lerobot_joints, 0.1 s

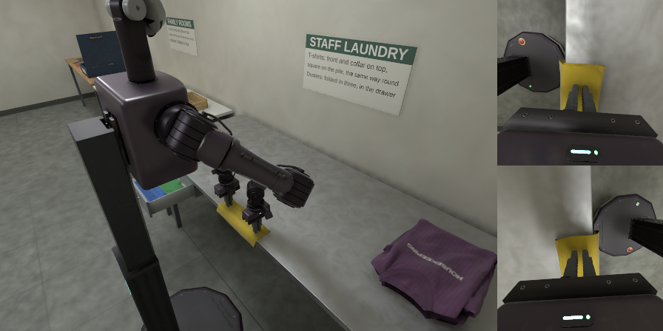R joints 51 30 -97 90 -59 -34 52, 351 -98 824, 1 1 -100, -100 0 -1, 9. L joints 45 34 -90 91 -60 -37 46, 353 116 824, 2 -1 -100, 100 -1 2, 7. Torso joints 900. Base. Camera -171 -787 1693, 49 69 -54, 80 -60 -4
{"right_j1.pos": 50.6, "right_j2.pos": 30.2, "right_j3.pos": -97.4, "right_j4.pos": 89.7, "right_j5.pos": -59.0, "right_j6.pos": -33.5, "right_j7.pos": 52.2, "right_grip.pos": 8, "left_j1.pos": 45.3, "left_j2.pos": 34.1, "left_j3.pos": -90.4, "left_j4.pos": 90.7, "left_j5.pos": -59.6, "left_j6.pos": -36.6, "left_j7.pos": 45.7, "left_grip.pos": 7, "t1.pos": 900.3, "forward.pos": 0.0, "left.pos": 0.0, "turn_left.pos": 0.0}

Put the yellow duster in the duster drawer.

{"right_j1.pos": 51.0, "right_j2.pos": 32.4, "right_j3.pos": -96.8, "right_j4.pos": 94.2, "right_j5.pos": -59.7, "right_j6.pos": -35.4, "right_j7.pos": 54.3, "right_grip.pos": 35, "left_j1.pos": 45.5, "left_j2.pos": 36.4, "left_j3.pos": -89.6, "left_j4.pos": 95.3, "left_j5.pos": -60.5, "left_j6.pos": -38.3, "left_j7.pos": 47.9, "left_grip.pos": 35, "t1.pos": 900.5, "forward.pos": 0.1, "left.pos": -0.1, "turn_left.pos": 0.0}
